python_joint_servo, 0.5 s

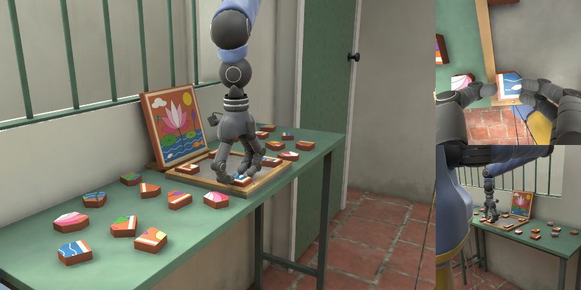R joints 95 40 -115 117 -69 -5 -58, 634 -192 830, -2 0 -100, -73 -69 1, 40, tips 0 -31 159, 15 32 160, -15 31 160. Torso joints 717. Base. Camera 753 712 1189, -7 -96 -28, -100 8 -2
arm.servo_j([1.664, 0.693, -2.010, 2.044, -1.208, -0.094, -1.009])
arm.gripper.move(0.040)
arm.move_thumb(0.000, -0.031, 0.159)
arm.move_index(0.015, 0.032, 0.160)
arm.move_middle(-0.015, 0.031, 0.160)
torso.move(0.717)
base.move(0.000, 0.000, 0.000)

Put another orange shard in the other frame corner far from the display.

arm.servo_j([1.679, 0.697, -2.000, 2.048, -1.218, -0.081, -1.013])
arm.gripper.move(0.051)
arm.move_thumb(0.000, -0.037, 0.162)
arm.move_index(0.015, 0.037, 0.164)
arm.move_middle(-0.015, 0.037, 0.163)
